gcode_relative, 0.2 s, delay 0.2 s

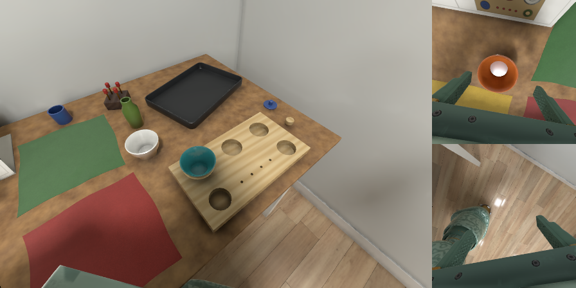R 311 -477 266, 0 0 -100, 0 -100 0, 110. L 177 588 114, 1 0 -100, 72 -69 1, 110. Base. Head 11 51. Camera 195 15 442, 61 12 -78, 20 -98 0

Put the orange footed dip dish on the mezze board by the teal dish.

T2 G91 G1 X0.3 Y0.3 Z-0.6
